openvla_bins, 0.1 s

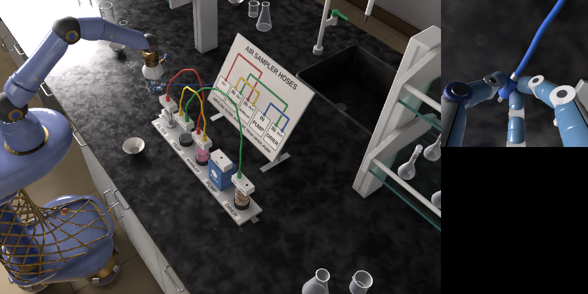R -283 -256 1884, -2 58 81, 40 75 -53, 10, tips 0 -18 149, 8 7 147, -6 7 148. Base. Camera 2152, 0 -66 -76

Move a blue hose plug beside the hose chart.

119 120 116 136 138 115 18 128 128 128 128 128 128 128 128 128 128 128 128
